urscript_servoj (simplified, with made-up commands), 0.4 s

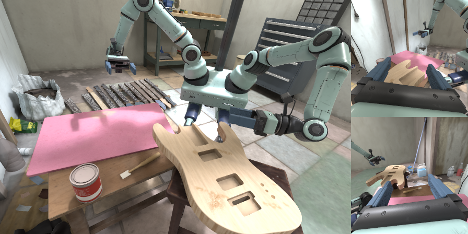R joints 75 22 6 110 71 99 17, 230 -423 293, 77 63 -7, 64 -77 8, 94. L joints 17 37 11 93 56 81 25, 373 53 272, -12 -99 -7, -96 13 -23, 94. Torso joints 32. Camera 878 -61 546, -83 -13 -55, -23 97 11
right: servoj([1.3154, 0.3772, 0.0992, 1.9279, 1.2323, 1.7273, 0.2959])
right: rq_move(0)
left: servoj([0.3032, 0.6542, 0.1889, 1.6181, 0.9745, 1.4130, 0.4372])
left: rq_move(0)
set_torso([0.032])

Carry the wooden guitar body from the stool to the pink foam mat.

right: servoj([1.2749, 0.3683, 0.0409, 1.9334, 1.2381, 1.7535, 0.2884])
left: servoj([0.3202, 0.6428, 0.2116, 1.6341, 0.9665, 1.4035, 0.4399])
set_torso([0.020])
